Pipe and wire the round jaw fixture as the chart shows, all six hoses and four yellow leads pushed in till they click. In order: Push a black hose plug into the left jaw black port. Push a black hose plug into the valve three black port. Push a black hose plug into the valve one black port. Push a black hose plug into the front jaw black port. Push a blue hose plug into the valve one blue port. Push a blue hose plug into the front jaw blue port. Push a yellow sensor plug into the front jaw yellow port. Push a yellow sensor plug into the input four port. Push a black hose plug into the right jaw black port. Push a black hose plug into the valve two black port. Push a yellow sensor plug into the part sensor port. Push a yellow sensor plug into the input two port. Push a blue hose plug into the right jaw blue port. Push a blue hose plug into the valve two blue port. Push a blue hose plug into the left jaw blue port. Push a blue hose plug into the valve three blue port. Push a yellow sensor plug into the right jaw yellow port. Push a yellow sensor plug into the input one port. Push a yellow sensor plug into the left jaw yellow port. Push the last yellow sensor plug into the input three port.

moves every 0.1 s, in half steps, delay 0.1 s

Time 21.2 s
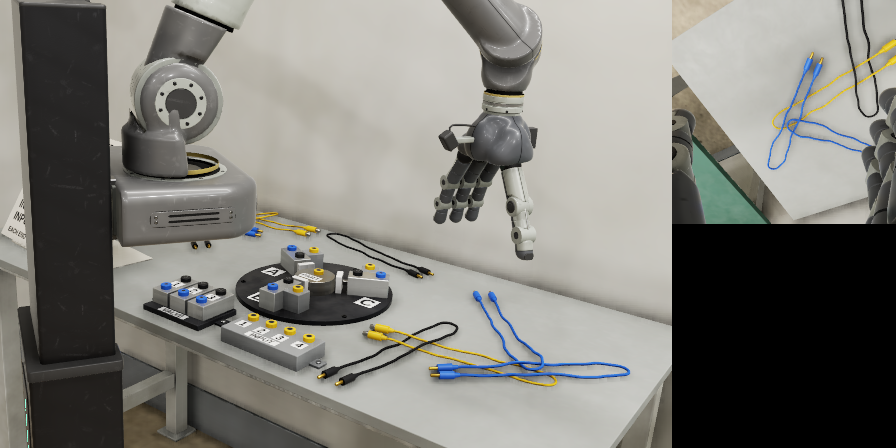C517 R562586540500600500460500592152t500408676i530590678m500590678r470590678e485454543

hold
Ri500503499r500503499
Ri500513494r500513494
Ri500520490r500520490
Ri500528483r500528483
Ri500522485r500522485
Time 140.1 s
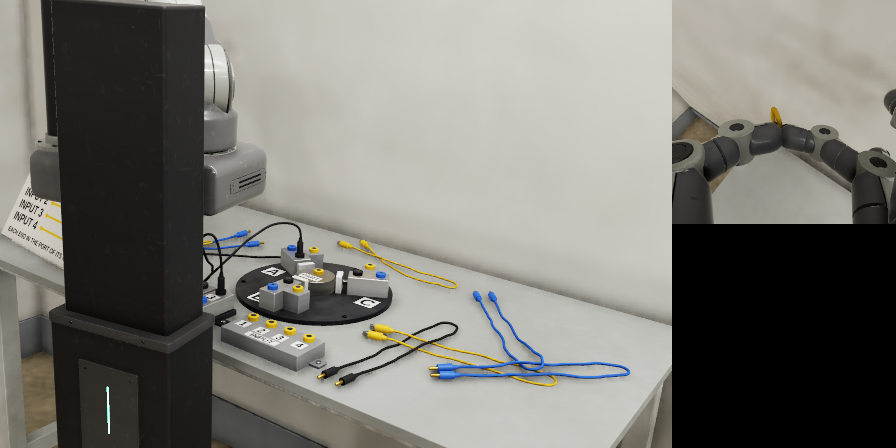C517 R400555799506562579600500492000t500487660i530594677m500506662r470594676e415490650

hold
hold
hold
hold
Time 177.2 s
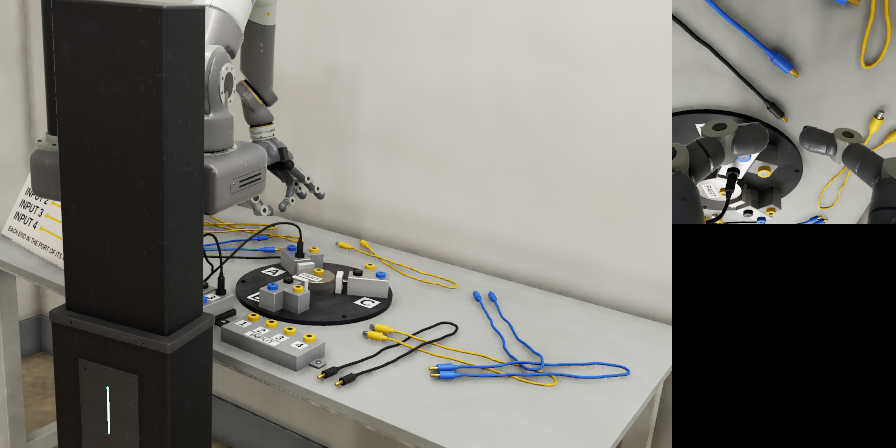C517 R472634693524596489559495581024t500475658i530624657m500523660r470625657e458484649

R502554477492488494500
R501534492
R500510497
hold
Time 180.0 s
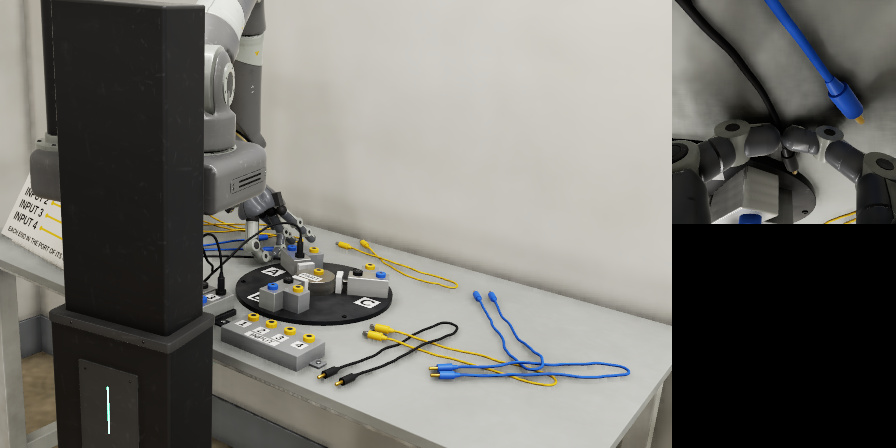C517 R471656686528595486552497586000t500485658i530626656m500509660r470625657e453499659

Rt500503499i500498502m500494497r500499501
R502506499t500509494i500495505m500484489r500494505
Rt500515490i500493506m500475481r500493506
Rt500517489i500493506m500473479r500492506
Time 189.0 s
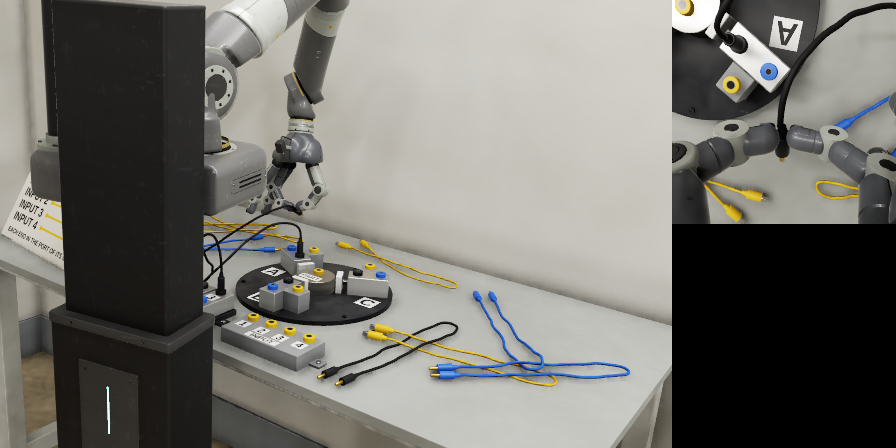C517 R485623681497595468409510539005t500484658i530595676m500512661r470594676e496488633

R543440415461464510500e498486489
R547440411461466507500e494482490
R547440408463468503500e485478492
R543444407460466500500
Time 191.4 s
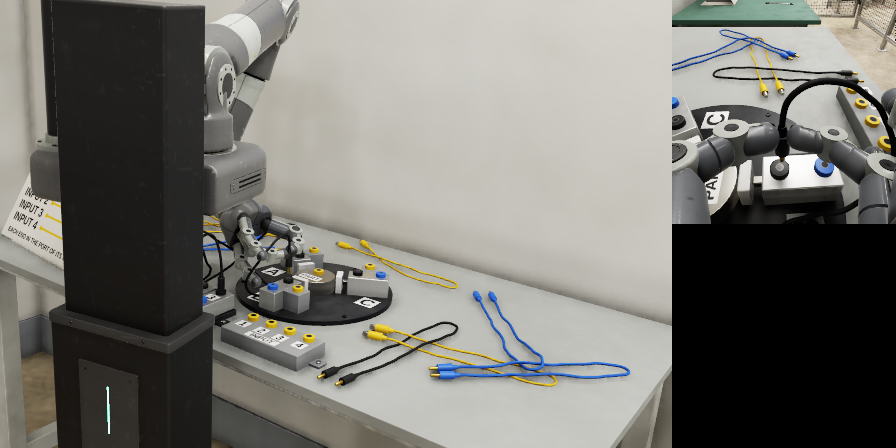C517 R483631622572530438434504425005t500484658i530592677m500512661r470592678e468518663

R503510497i500501499r500501499
R503510497
R502510499
R498514501
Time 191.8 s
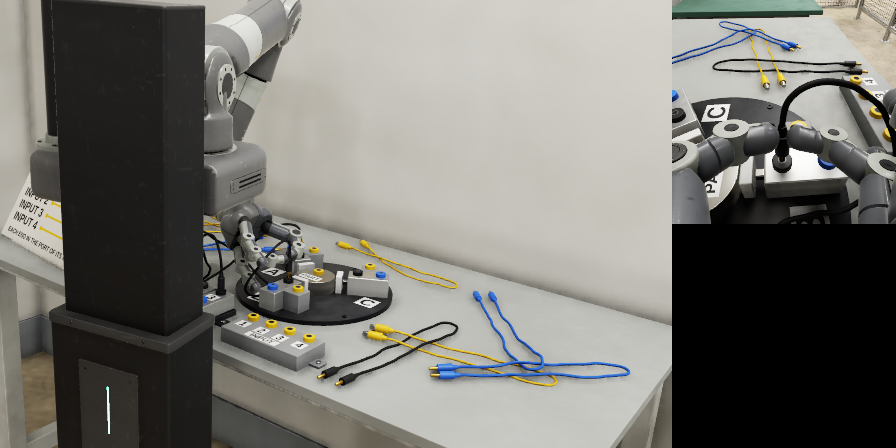C517 R483633621572531438434504425005t500484658i530593677m500512661r470593677e468519664

R498516501500498500500
R498516501t500510495i500501500m500483490r500501500
R498514501t500512493m500481488
R498516501t500513492m500478486
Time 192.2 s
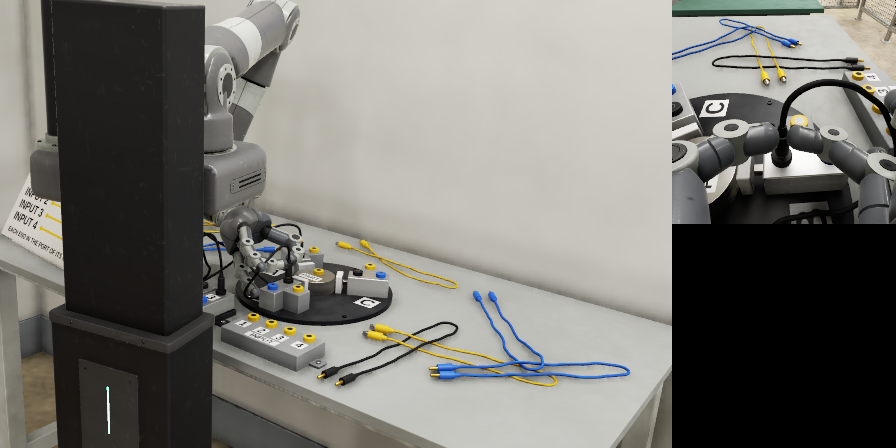C517 R483636622573531439434505425005t500484658i530594676m500512661r470594677e467522665

Rt500515491m500476484
R500510500t500517490m500473482
Rt500518488m500471479
hold
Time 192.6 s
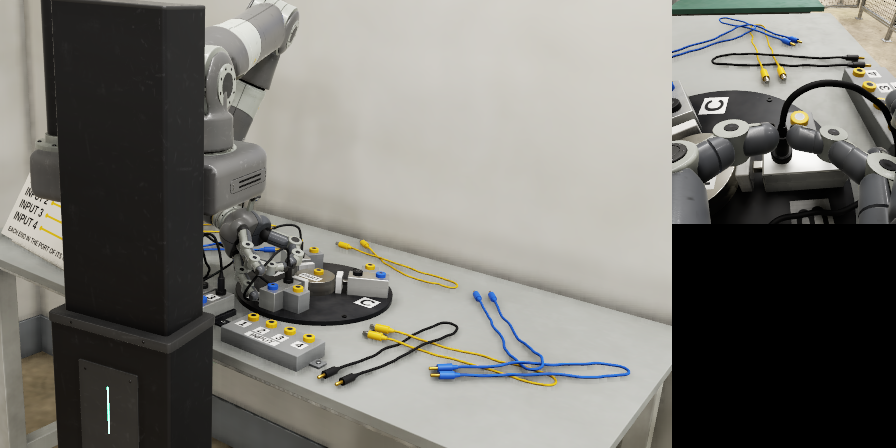C517 R483637621573531439434505425005t500484658i530595676m500512661r470594677e467523665

hold
R498510501
R498512501
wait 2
R500506503t500516490i500503499m500474482r500503498
R500502503t500507495i500514492m500487491r500515492
R498502501t500496499i500517491m500503497r500524486
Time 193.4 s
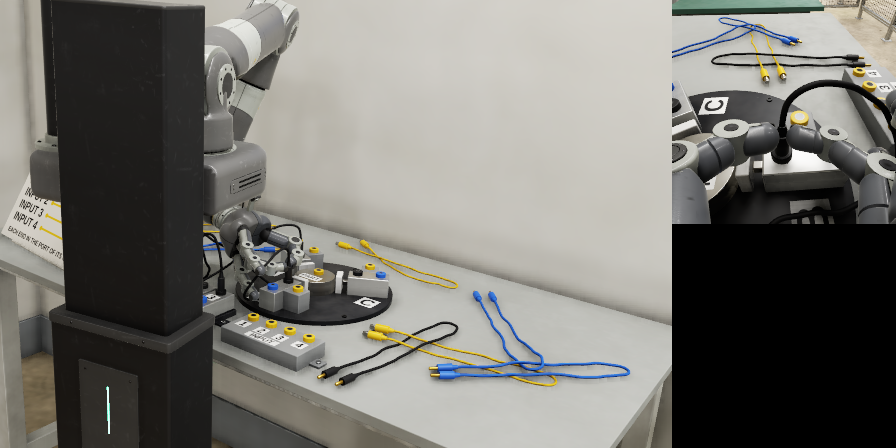C517 R483637622573531439434505425005t500484658i530597676m500512661r470596676e467523665

Rt500492501i500520487m500509499r500521486
Rt500492501i500517488m500511499r500515489
R500500500t500494500i500512490m500509501r500512490
Rt500498499i500508493m500503500r500511491
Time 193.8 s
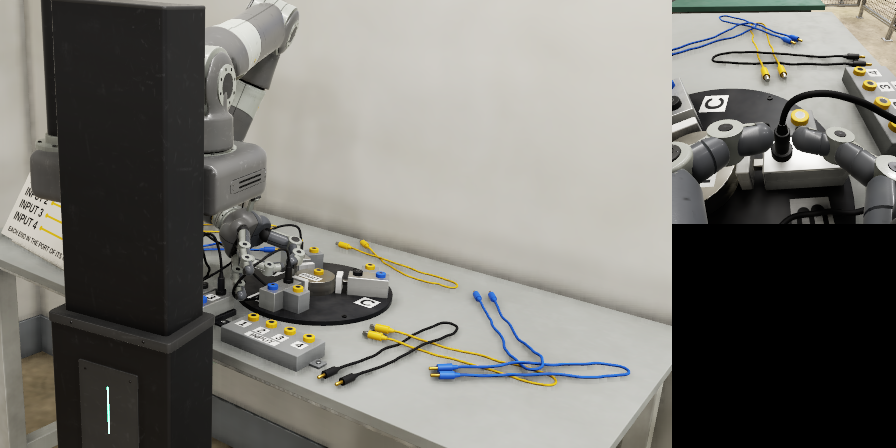C517 R483637622573531439435504424020t500477658i530620661m500521660r470619662e467523665

Rr500508492
Rm500499500r500506494
hold
R500496503r500506494
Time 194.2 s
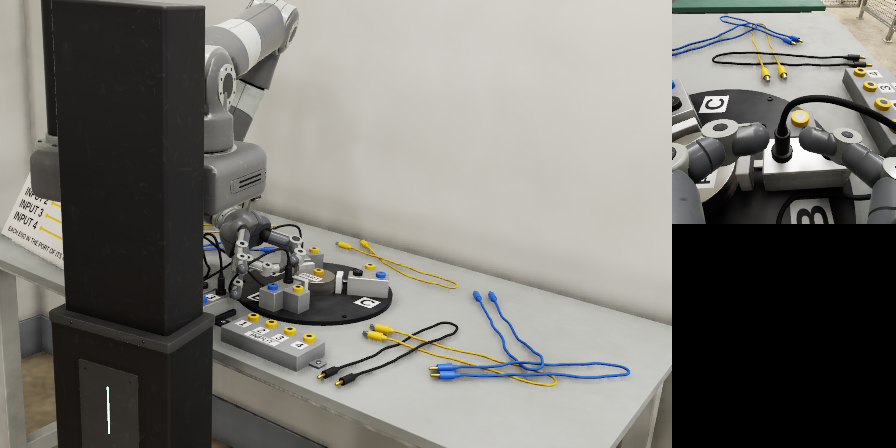C517 R483637622573531439435504424023t500476657i530625657m500522660r470625657e467523665

R493478514r500505495
R484460530e496464493
R474456549r500501498
R469458562
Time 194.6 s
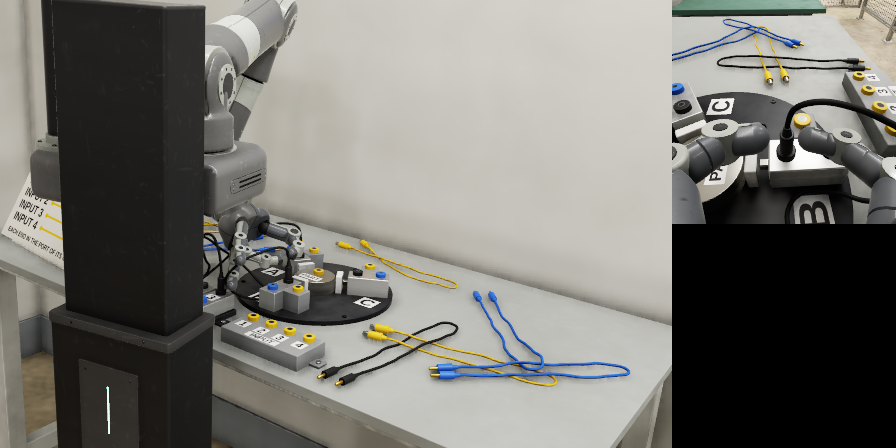C517 R481631626573531439435504424022t500476657i530625657m500522660r470628654e465516664

R463450564r500501499
R462438563501504502500
R466434567509518508500r500502498
R468440573519532513500r500500499e532438467
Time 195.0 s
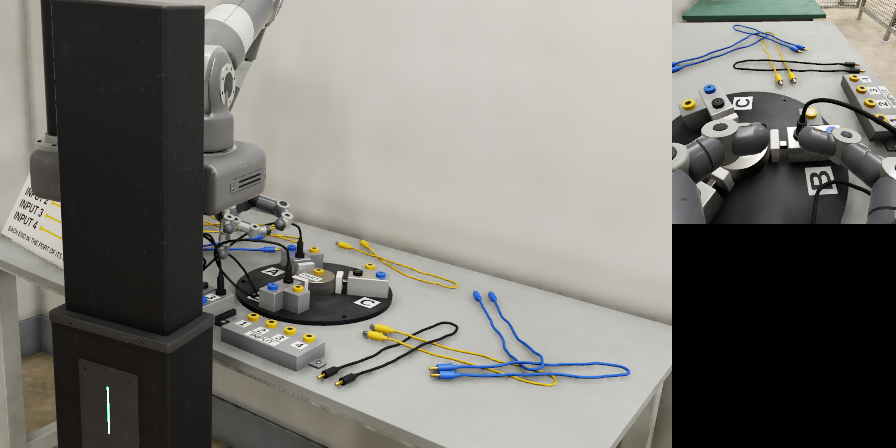C517 R473619641570534438433504426022t500476657i530625657m500522660r470625656e460504660

R470462582526540517500
R468484589529542518500r500504496
R464498593532544515500r500506494
R465506591535544512500r500506495
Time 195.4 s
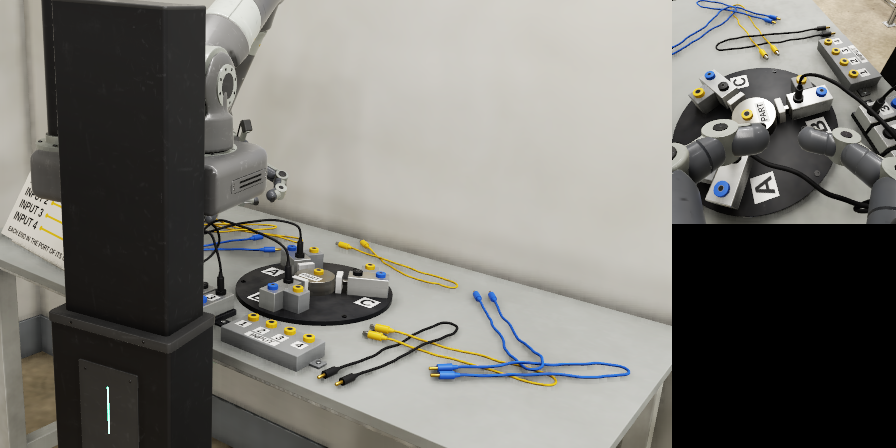C517 R465612659545555429413508450022t500476657i530625657m500522660r470620661e469498655

R468510589535542509500r500505495
R468512589536542508500r500505496
R467516587539542506500e540510491
R472520583540542503500
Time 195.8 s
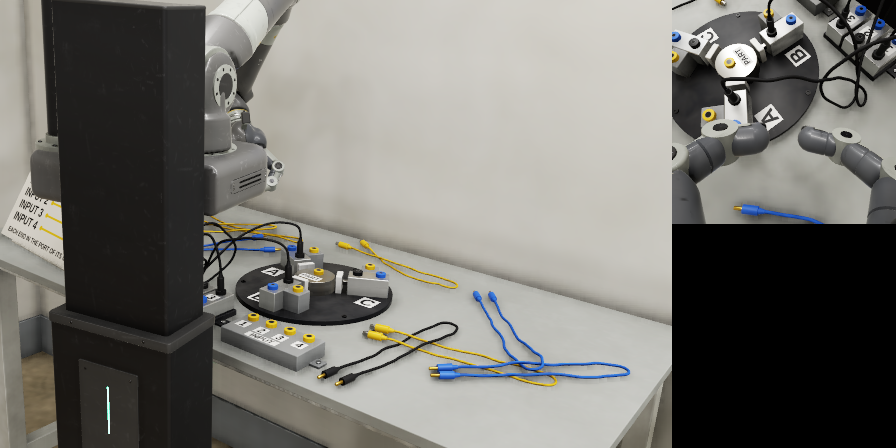C517 R457615679519575437402511483022t500476657i530625657m500522660r470623659e476500654

R475524575538540501500r500501499
R479530564541538501500
R493542538545536500500
R506552513547534502500
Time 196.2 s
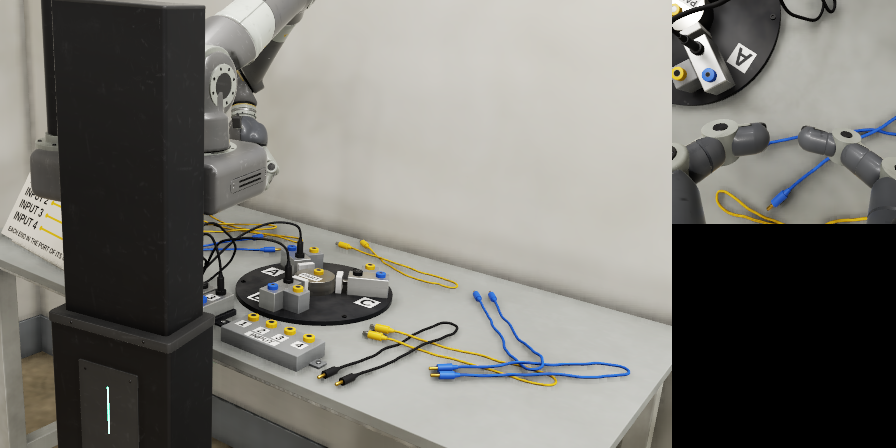C517 R452621696503591458402511517022t500476657i530625657m500522660r470625657e483499650

R513546512545534500500
R514532525543536497500
R513522536539540493500e509474476
R511518543538542488500e485476492
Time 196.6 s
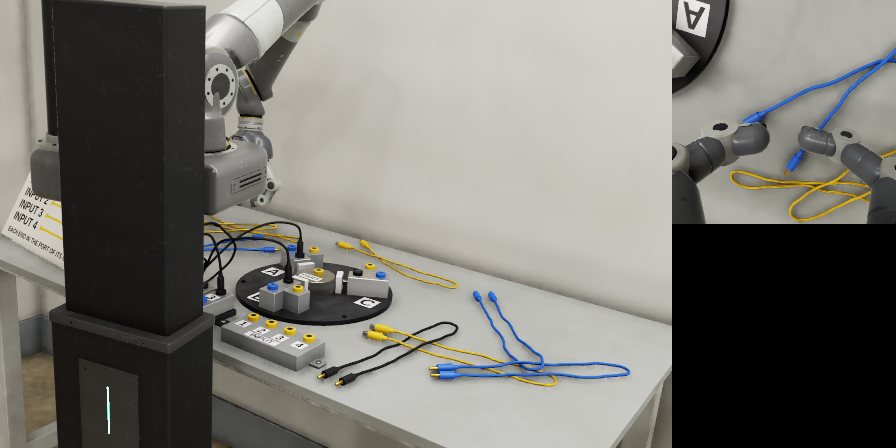C517 R454630701499599488411504545022t500476657i530625657m500522660r470625657e489494644

R511516549535542485500
R508516552532542482500
R507524550527540479500
R507532547524538479500
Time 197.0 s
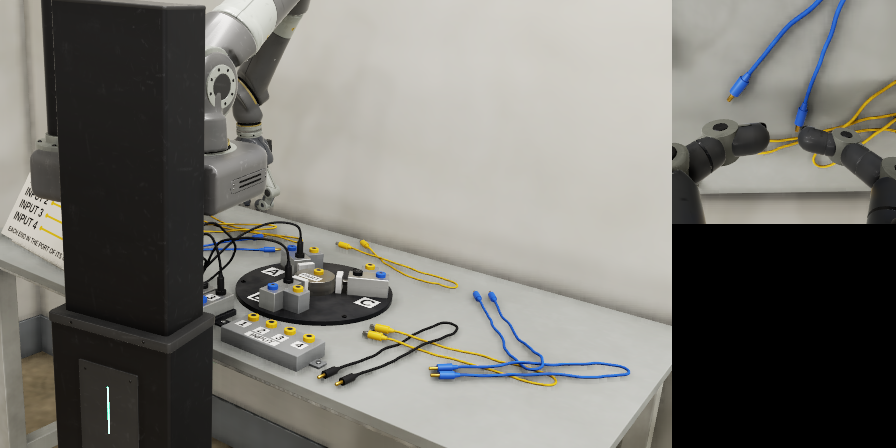C517 R457633713511599511431500572022t500476657i530625657m500522660r470625657e476491648

R506546537520530483500
R504552523514518488500
R502536509506508492500
R500514500
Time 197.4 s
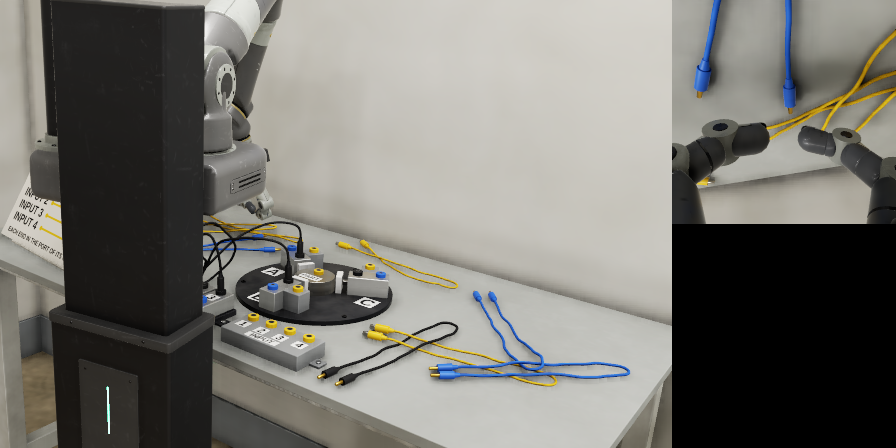C517 R459642720524595518446498584022t500476657i530625657m500522660r470625657e465496656

R500504497
hold
hold
hold
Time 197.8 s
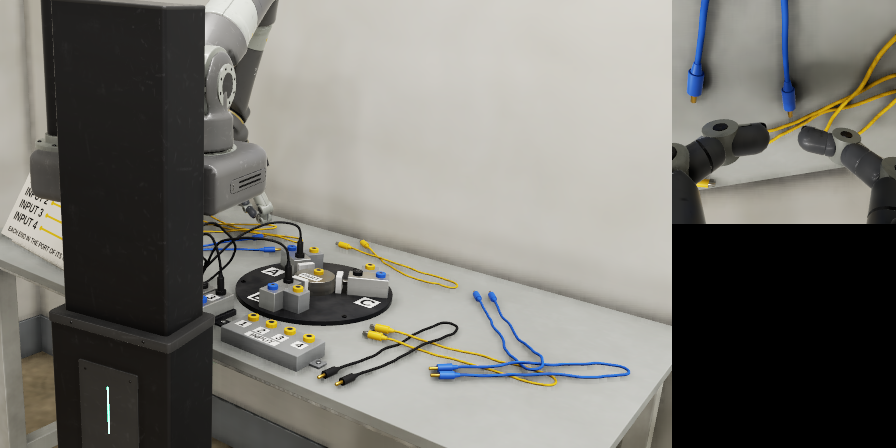C517 R459643720525595519446498584022t500476657i530625657m500522660r470625657e464496656

R495518497500492500500
R490536498500482500500
R489548499500482500500e498530515
R490550501503486500500e496534517
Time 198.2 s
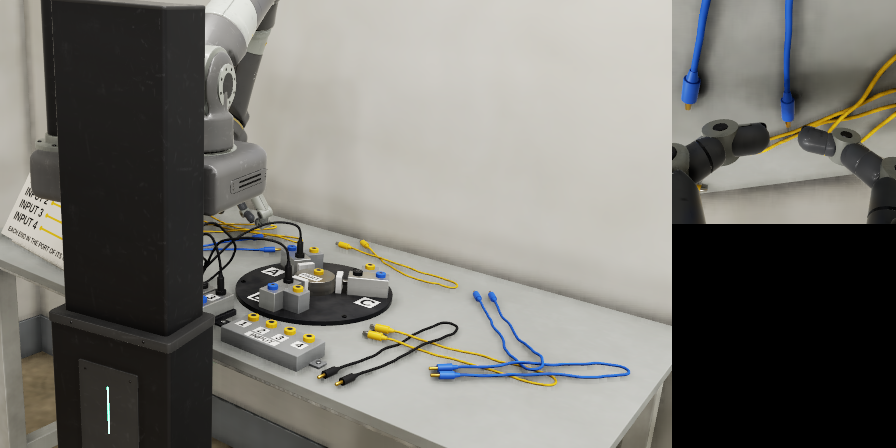C517 R457648720524595521439498580022t500476657i530625657m500522660r470625657e464501658

R494544500503492500500
R499530498500496500500
R500514500
hold
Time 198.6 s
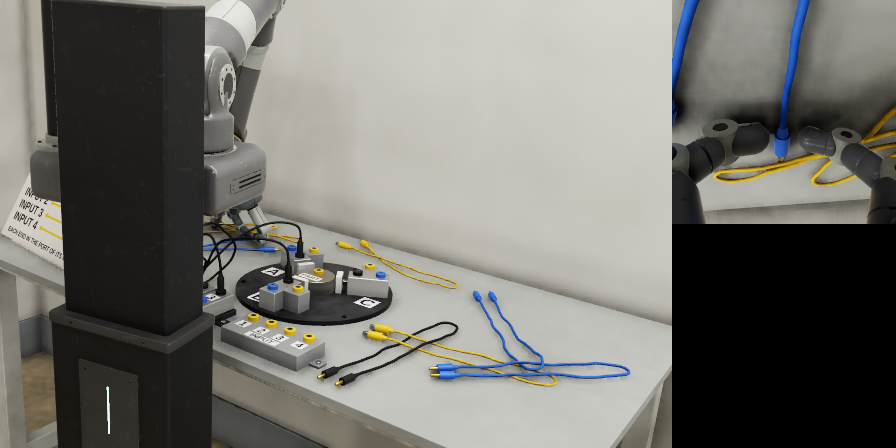C517 R456657720523595522435498576022t500476657i530626656m500522660r470625657e463505660

Rt500504501i500499501m500495500
hold
hold
Rt500503501m500495500
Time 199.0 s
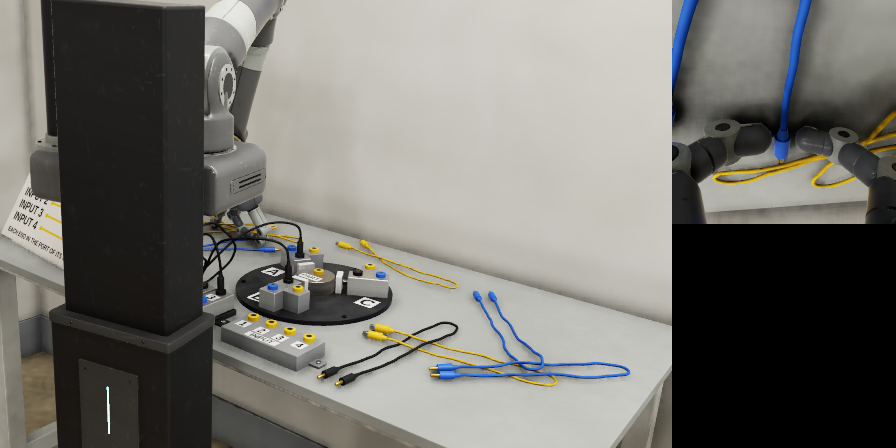C517 R456657720522595523435497576015t500479657i530626656m500518660r470625657e463505660

Rm500495500
Rt500503501
R500504500t500503500m500495500
Rt500503500m500499500
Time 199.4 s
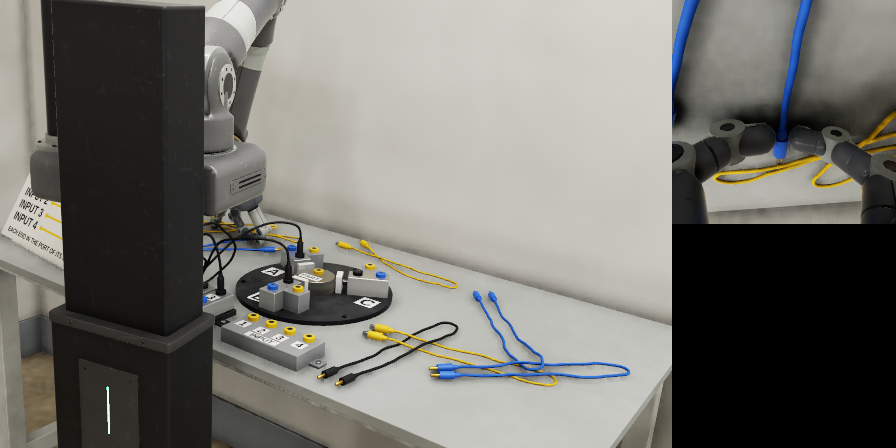C517 R456656720522595523435497576008t500482657i530626656m500513660r470625657e463505660

Rt500501499i500497503m500496497r500498502
Ri500495505r500497503
Rt500502499i500493506m500494497
Ri500495505r500497502
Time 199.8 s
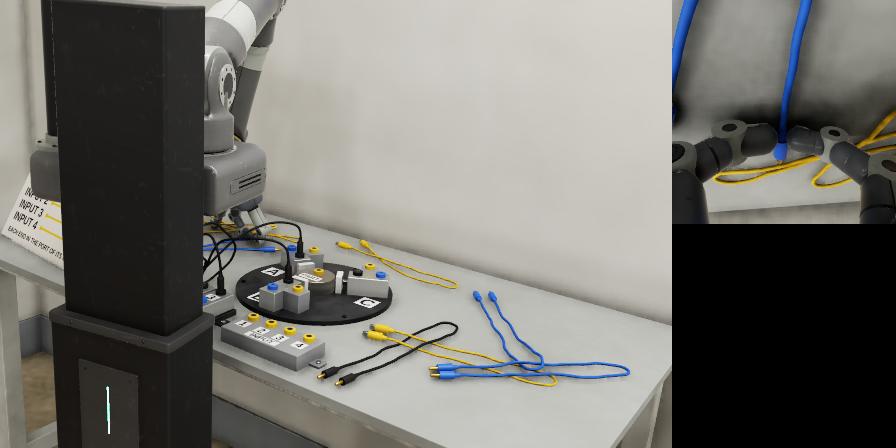C517 R456657720522595523435497576006t500482657i530625657m500512659r470623659e463505660

Rt500503499m500494498r500497502
Ri500494505r500498502
Rt500504499m500493497r500494504
R502486493499498498500t500505498m500492496r500494505
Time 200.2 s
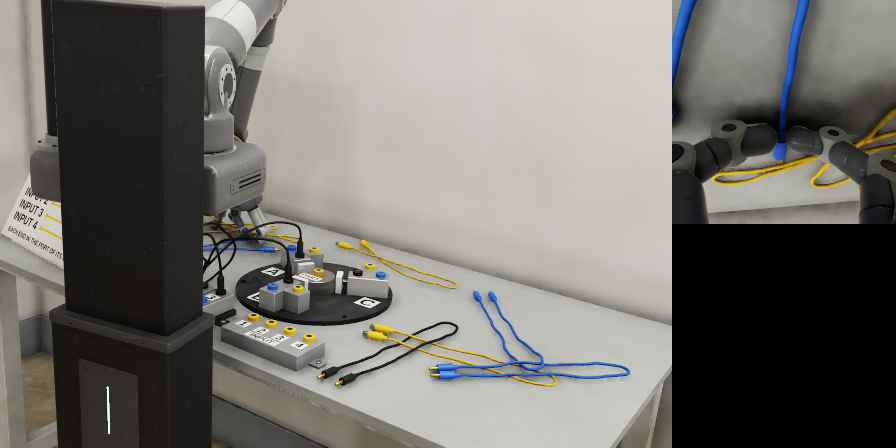C517 R456656720522595523435496576006t500482657i530624658m500512660r470620661e463505660

R501454486497492500500t500506498i500493506m500491496r500496503
R496428469491480502500t500507497i500493505m500490495r500496503
R491422444487464506500i500495504m500489494r500497502
R488436428482452507500t500508496i500496503m500488493r500497502
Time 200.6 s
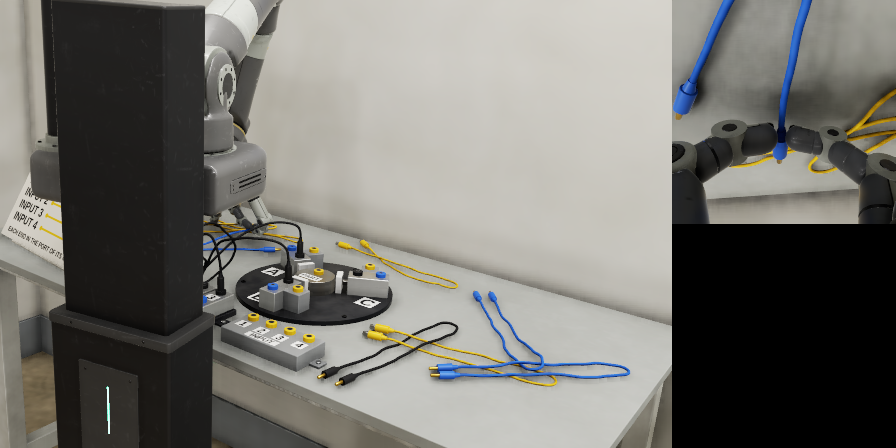C517 R455646715518596522427498568006t500483658i530616664m500512660r470614666e468493652

R487454421480446507500i500495503m500487493r500497502
R487470418480446507500t500509495i500497502m500486492
R486480417478448506500i500497502m500485492r500497502
R484486415477448504500t500510495i500497502m500485491e549494471
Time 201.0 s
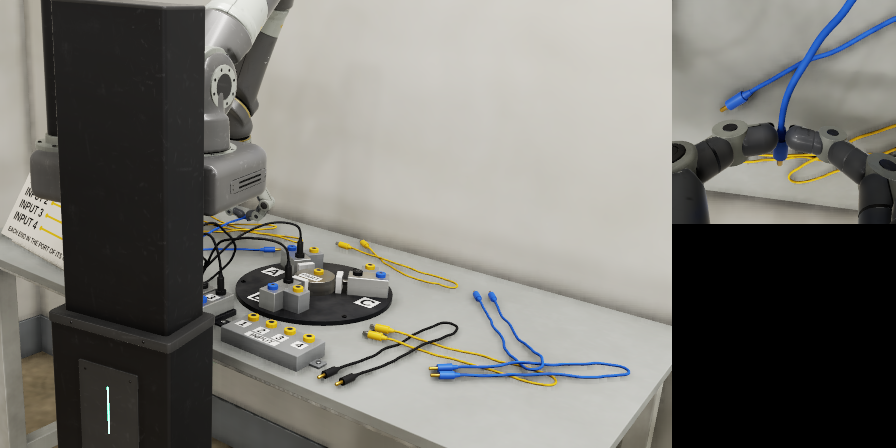C517 R452636698506599513406501534005t500483658i530611667m500511660r470611668e478485642

R482490415477446501500e536496477
R476494409480444499500t500511494i500497502m500483490r500497501e515492484
R468496403482444497500e498486491
R460498397483446496500t500511493i500497501m500482488r500497501e480484499
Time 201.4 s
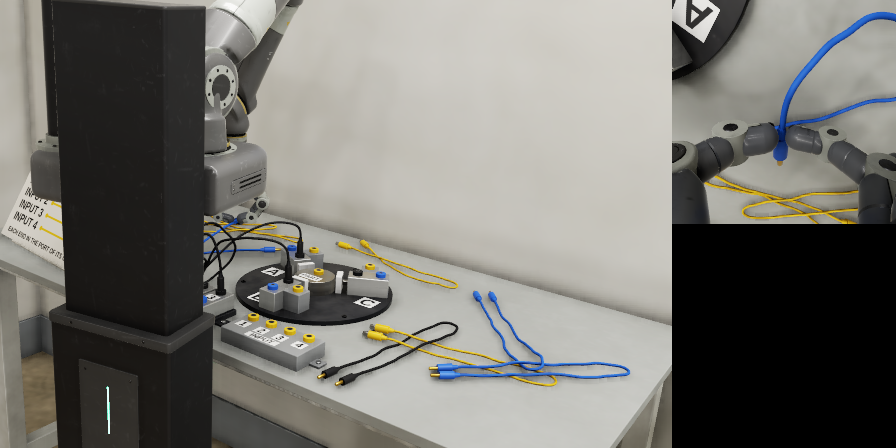C517 R447634678503600500400503492005t500483658i530608670m500511661r470607670e482482639

R451504389488448495500e463484506
R441512387493452498500t500512492i500497501m500480487r500498501e450488512
R432518389496460501500e439494521
R435514395492462497500t500513492i500498502m500479486r500497502e436504530
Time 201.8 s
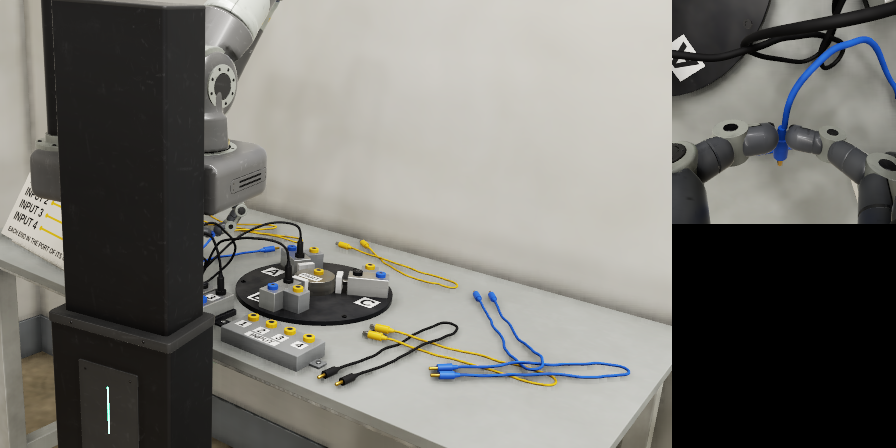C517 R436636654507600495411504455005t500483658i530604671m500511661r470605671e471479641

R440506401484458490500i500495503r500496503
R453500413474458483500t500514491i500494503m500478485r500495503
R468492427469462474500m500477484r500495503
R480486443468466469500t500514492m500480486
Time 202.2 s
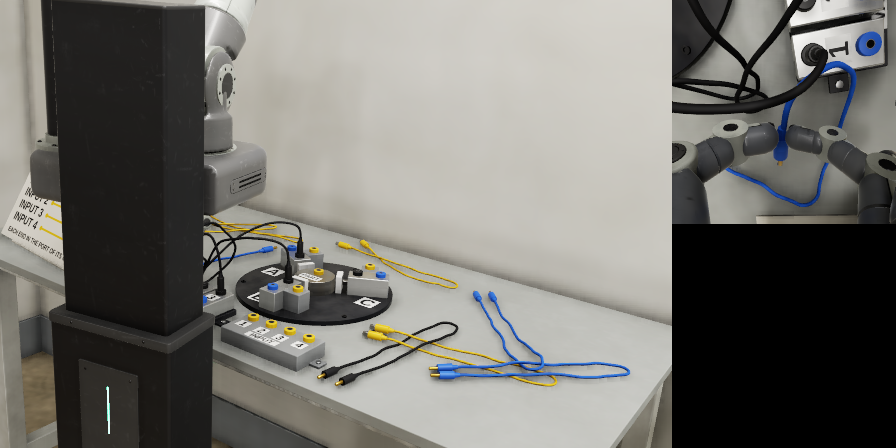C517 R424637633519597485430503429000t500485657i530599674m500508659r470601673e455483649

R489482454468468464500m500479486
R494480460470468460500t500515492m500478486
R498478464473468457500t500515491m500477484
R501478467476470454500t500516490i500499501m500476483r500499500
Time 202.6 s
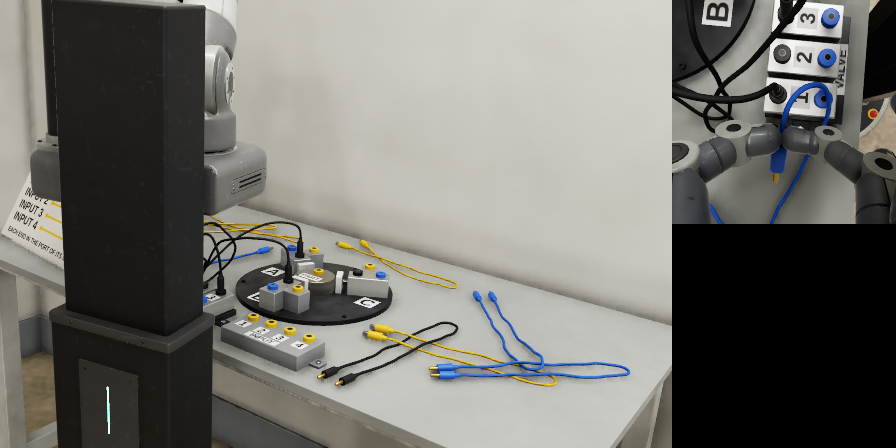C517 R423632623550583474451502413000t500486658i530598674m500508659r470598675e434491655

R502478469480472453500m500475482e387558511
R503480470482470452500t500517489i500498501r500498501e381564500
R503484470484470451500i500498501m500474481
R503492470488470450500i500498501r500498501
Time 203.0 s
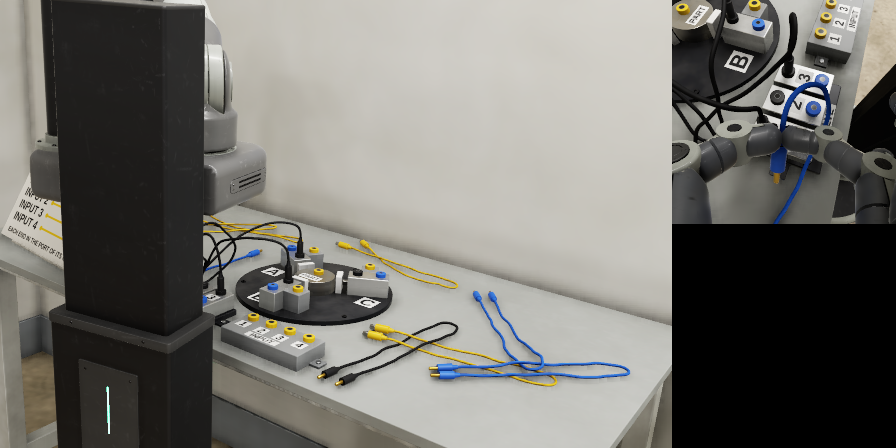C517 R424627616580557479473501404000t500486658i530597675m500508660r470597675e409504655

R503500470493470450500
R503514473496474456500
R503532479498480467500
R504534489499488480500t500516490i500498501m500475483r500499500
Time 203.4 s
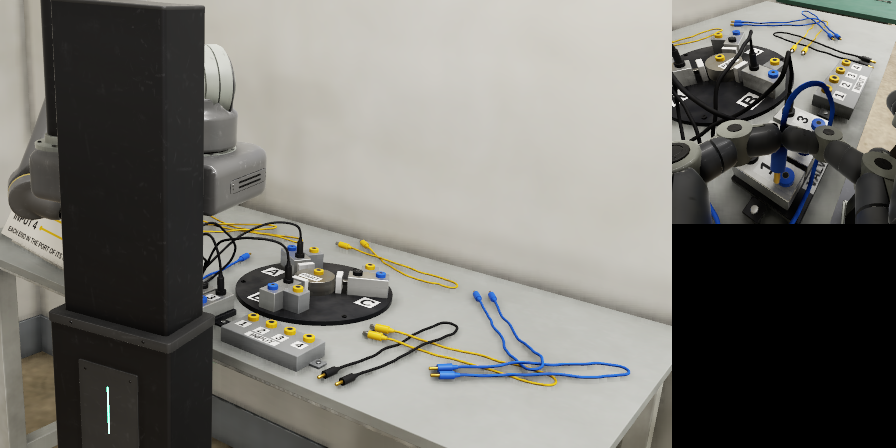C517 R425628611597525495494502400000t500486658i530595676m500508660r470595676e384524647

R502518496501494492500t500513492i500496502m500480487r500496502
R502504499t500509495m500485491
Ri500498501m500486492r500498501
Rt500509495i500500499r500501500
